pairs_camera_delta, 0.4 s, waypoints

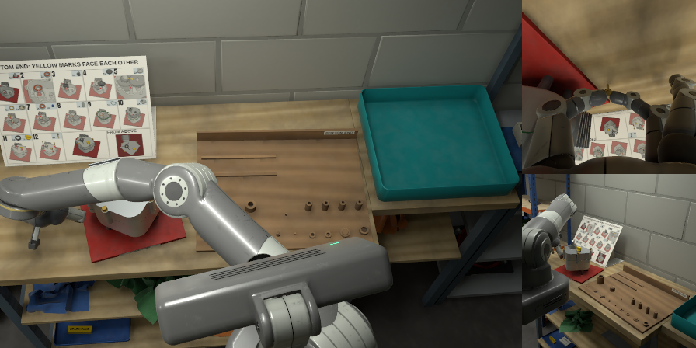R -518 101 1559, -1 18 98, -98 -21 3, 3, tips 0 -16 158, 30 106 170, 0 11 161, -30 107 170. Base. Camera 1441, 4 -54 -84

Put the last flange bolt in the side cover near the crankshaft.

position x=-1 y=-5 z=-4 rotation rx=-9.1 ry=-1.0 rz=+0.1 grip=-3 thumb thumb_x=+0 thumb_y=+3 thumb_z=-2 index index_x=+0 index_y=+0 index_z=+0 middle middle_x=+0 middle_y=-4 middle_z=-2 ring ring_x=+0 ring_y=+0 ring_z=+0 | base forward=+0 left=+0 turn_left=+0.0
